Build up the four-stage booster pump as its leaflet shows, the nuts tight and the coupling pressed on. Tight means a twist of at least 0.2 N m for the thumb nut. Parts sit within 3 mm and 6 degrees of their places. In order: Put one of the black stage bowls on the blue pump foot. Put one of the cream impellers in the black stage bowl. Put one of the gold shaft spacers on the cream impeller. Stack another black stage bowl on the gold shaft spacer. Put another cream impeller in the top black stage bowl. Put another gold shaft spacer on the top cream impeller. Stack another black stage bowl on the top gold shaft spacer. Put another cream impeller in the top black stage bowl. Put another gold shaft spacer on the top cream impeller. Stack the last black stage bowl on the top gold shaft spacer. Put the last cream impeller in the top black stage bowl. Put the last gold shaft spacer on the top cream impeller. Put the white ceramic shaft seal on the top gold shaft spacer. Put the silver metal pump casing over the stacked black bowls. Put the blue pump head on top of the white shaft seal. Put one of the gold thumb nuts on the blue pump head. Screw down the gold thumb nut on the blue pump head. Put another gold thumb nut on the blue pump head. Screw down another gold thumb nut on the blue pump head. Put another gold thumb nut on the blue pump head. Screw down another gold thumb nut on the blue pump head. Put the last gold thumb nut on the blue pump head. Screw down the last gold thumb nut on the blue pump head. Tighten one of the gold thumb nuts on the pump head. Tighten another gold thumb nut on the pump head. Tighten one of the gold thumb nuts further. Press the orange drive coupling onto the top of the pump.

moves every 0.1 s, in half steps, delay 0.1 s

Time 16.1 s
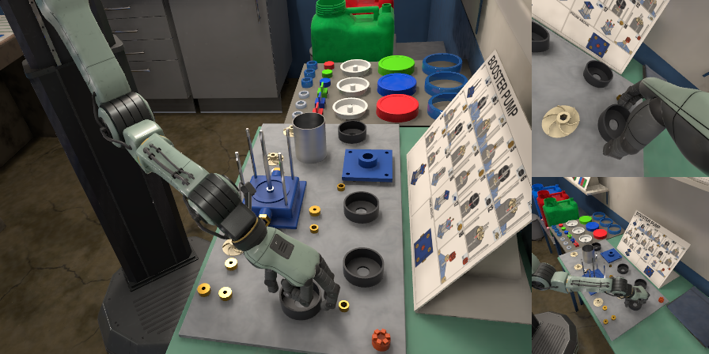C537 R497675386500600500593500464091t519501649i530611650m508612650r487548579e414613459

Rt500507500i500496500m500494500
Rt500509500i500493500m500491500
Rt500511500i500490500m500490500
Rt500504500i500495500m500495500
Rt500499500i500494500m500501500
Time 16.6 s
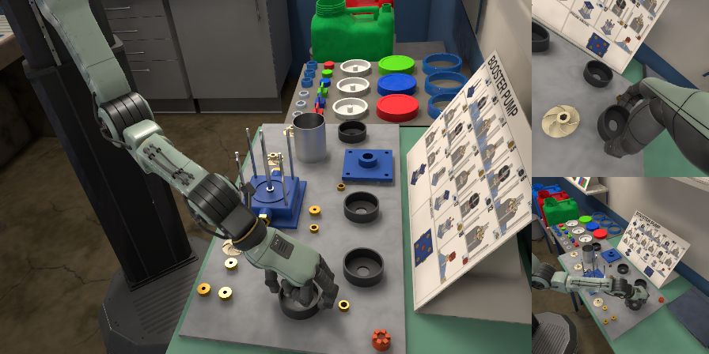C537 R497675386500600500593500464077t519508649i530604650m508603650r487548579e414613459

Rt500505500i500498500m500497500
Rt500512500i500496500m500494499r500500497
Rt501518499i500494500m500492499r500500496
hold
Rt501517499i499492500m500491499r500500497
Rr500500497
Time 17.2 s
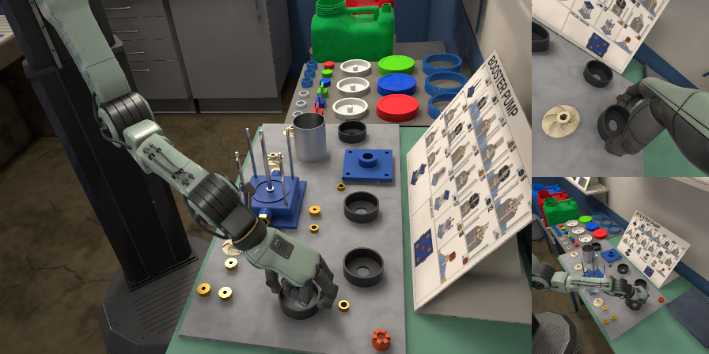C537 R497675386500600500593500464073t520510649i531602650m508603650r487549576e414613459

Rr500500497
R500498500r500501497
R500484500r500501497
R499466502
R497446518r500501497
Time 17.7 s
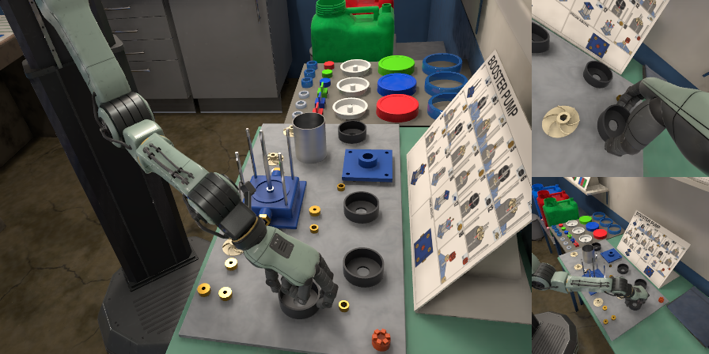C537 R497674386500600500593500464073t520510649i531602650m508603650r487549571e414613460

R495432537
R492424555
R489420566r500502499
R488420571
R488422571
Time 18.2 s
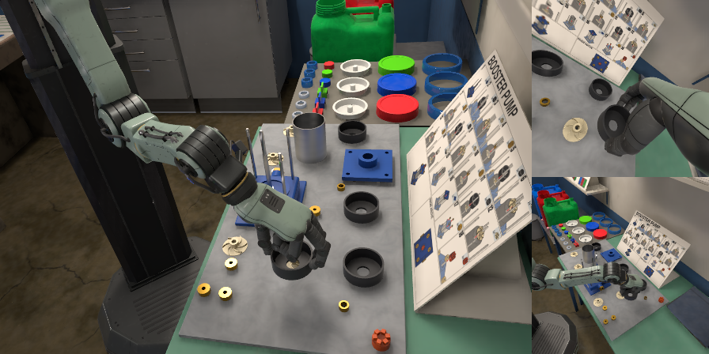C537 R495655397500600499593499464073t520510649i531602650m508603650r487551568e410617467

R488422571
R488420571
R490420570
R489422572502500501500
R486428577
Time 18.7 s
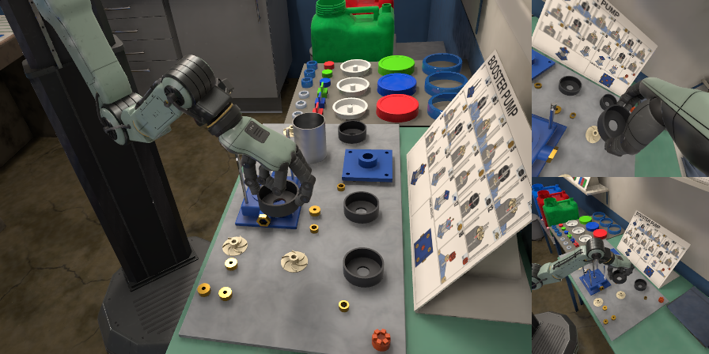C537 R492633417501600499593499464073t520510649i531602650m508603650r487552568e408620475

R486438584
R485458593501500502500
R485478601
R484492599502500501500
R485498588
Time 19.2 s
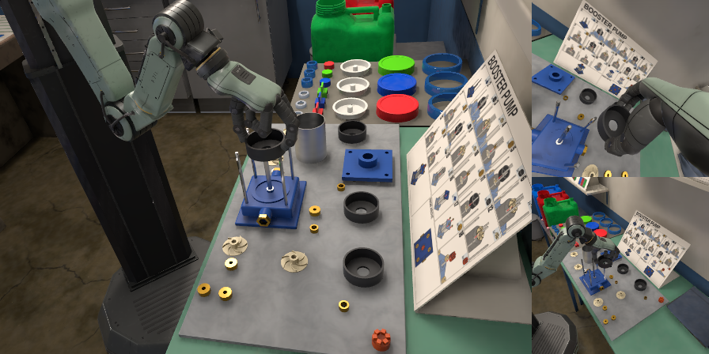C537 R488619438501600499593499463073t520510649i531602650m508603650r487552568e407623483

R487500573
R490500557
R494500542
R496500526
R498500513
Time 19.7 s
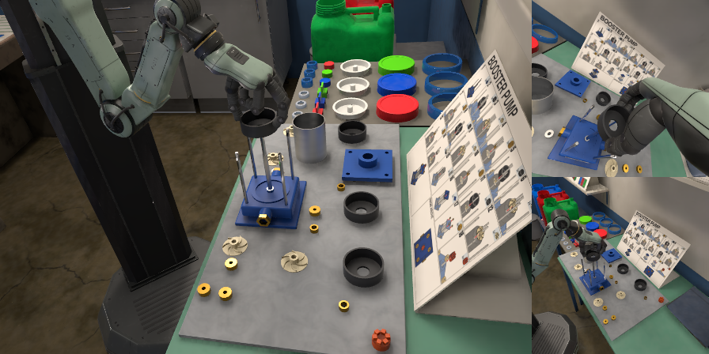C537 R484619460500600499593499463073t520510649i531602650m508603650r487552568e401625491

hold
hold
hold
hold
hold
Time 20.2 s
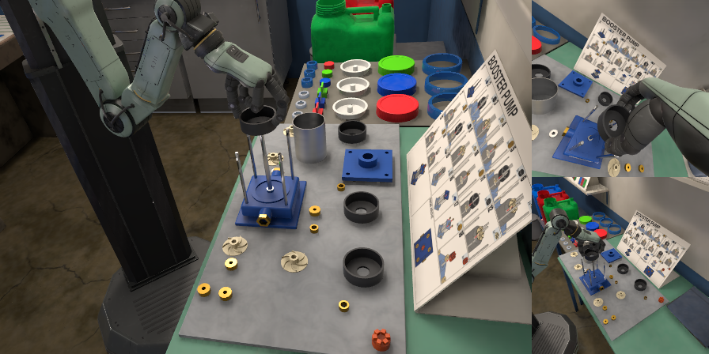C537 R484619461500600500593500463073t520510649i531602650m508603650r487552568e401625492

hold
R501502498t500525498i499488499m500487498r500499500
R503506497t501532496i499484499m500483497
R503512497t501533496
R502520499i499484499
R500528500t502532496i499485499
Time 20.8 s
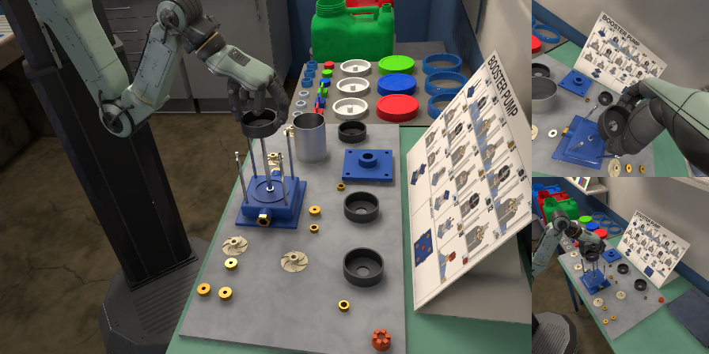C537 R484621461500600500593500463072t519510649i531601650m508602650r487551568e401625492

R498534501t502531496
R498546501
R500556500t502529496i498486499m499485497
R500560500
R500560500t502528497m499485498
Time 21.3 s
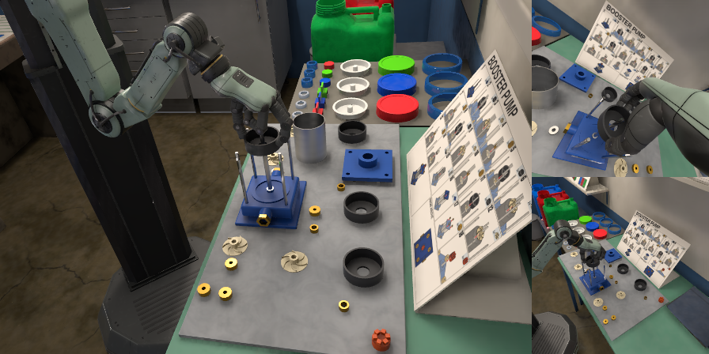C537 R484633461500600500593500463072t519510649i531601650m508602650r487551568e392627495

R500562500i499487499
R498560501t502527497m500486498
R498554501t502526497
R500544500
R500532500i499488499
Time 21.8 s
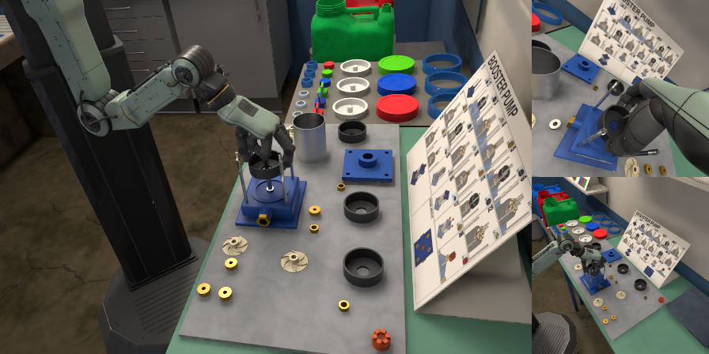C537 R484650461500600500593500463072t519510649i531601650m508602650r487551568e384627500

R500520500
R500510500t501525497m500487498
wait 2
Rt501519499i499491500m500490499
Rt500506500i500497500m500497500
Rt500499500i500501500m500501500
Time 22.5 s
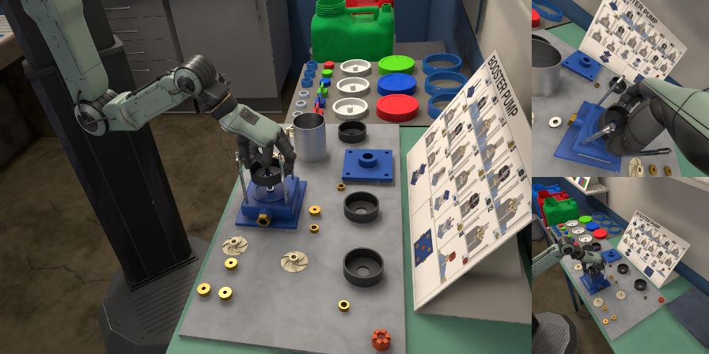C537 R484654461500600500593500463072t519510649i531601650m508602650r487551568e381627501

hold
Ri500501500m500501500
Rt500499500i500501500m500501500
Rt500498500i500503500m500503500
Rt500494500i500507500m500506500r500499503
Rt500493500i500508500m500508500r500498507
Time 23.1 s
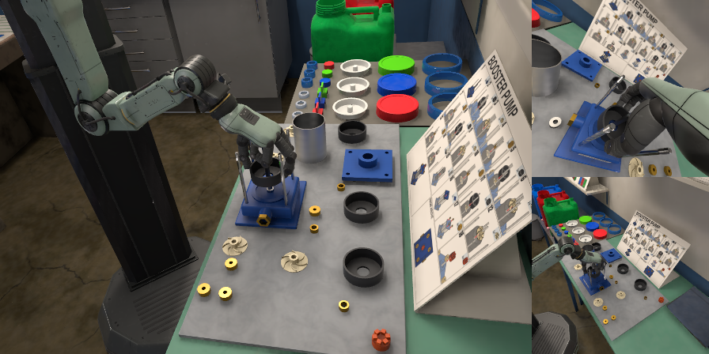C537 R484654461500600500593500463078t519507649i531604650m508605650r487551568e381627501

Rt500495500m500505500r500497508
Rr500499507
Rr500500505
R500498500r500500503
R500484500
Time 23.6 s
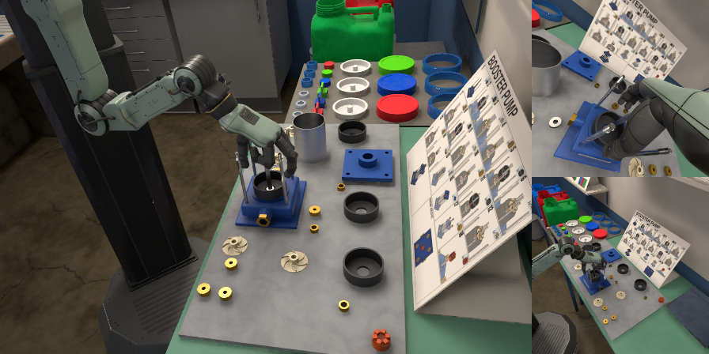C537 R484654461500600500593500463092t519500649i531611650m508612650r487549578e381627501

R500466500r500500501
R500444500
R500428500
R500424500
R500426500
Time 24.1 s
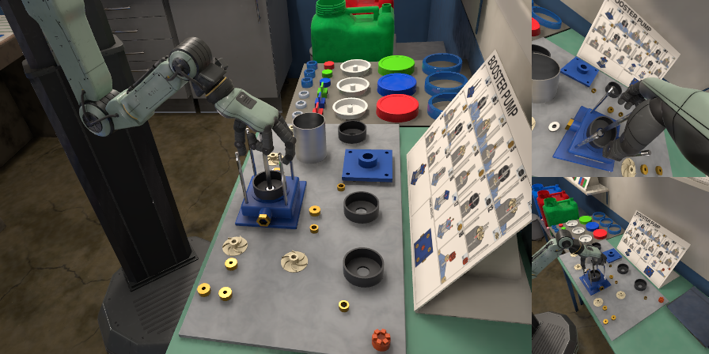C537 R484642461501600500593499463092t519500649i531611650m508612650r487549580e386627498

R500438500
R500450500
R502464499
R502478499
R500488500
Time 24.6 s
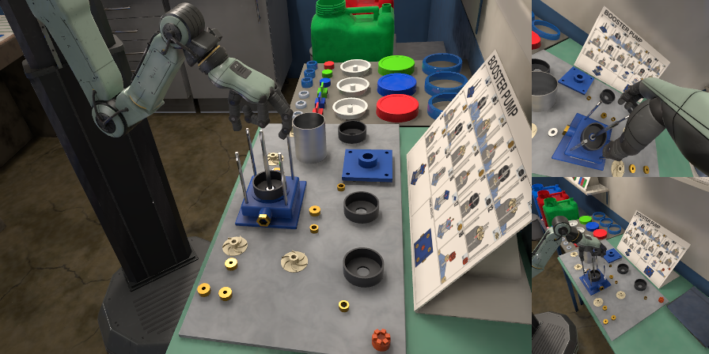C537 R484626461500600500593500463092t519500649i531611650m508612650r487549580e396626494

hold
R500500500
hold
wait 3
R490500486t500504500i500496500m500497500
R478500469t500507500i500493500m500493500
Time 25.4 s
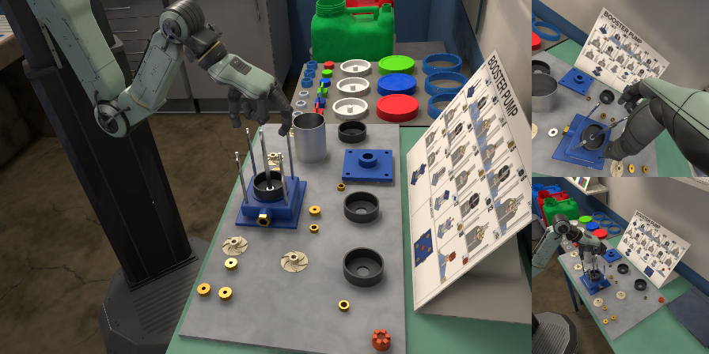C537 R484625461500600500593500463092t519500649i531611650m508612650r487549580e397626493

R466504452t500510500i500490500m500490500
R458514438t500511500i500489500m500490500
R455534434t500511500i500489500m500490500
R456554438t500511500i500489500m500489500
R463570449t500510500i500490500m500489500
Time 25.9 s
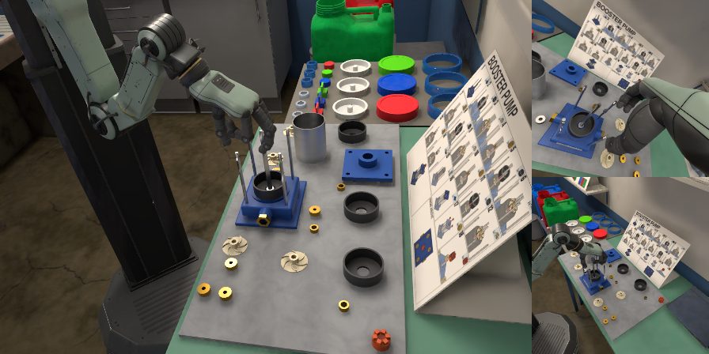C537 R475629447500600500593500463065t519514649i531597650m508599650r487549580e392627493

R468582457t500509500i500489500m500489500
R471586461498500501500t500509500i500489500m500489500
R473584460t500509500i500489500m500489500
R474576464t500510500i500495500m500494500
R478568469t500505500i500499500
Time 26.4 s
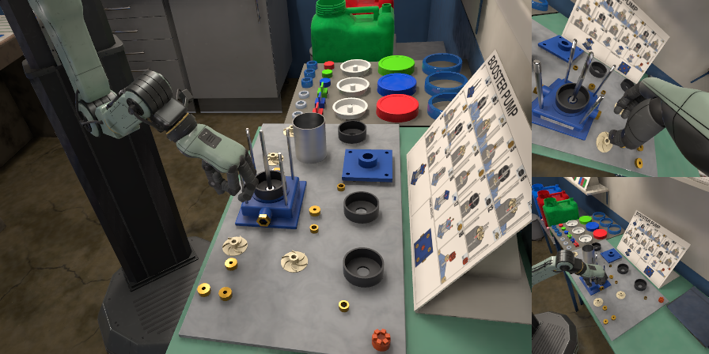C537 R466651434500600501593500464032t520528649i531580650m508581650r487549580e383627499

R484558476t501508498i499494499m500494498r500500499
R489546485498498501500t499500500i500498500m500498500r500499500
R494534494t500499500i499500500
R497522497t501510498i499496499m500496499r500500499
R499510498t500500501i500501500m501500500r500501500
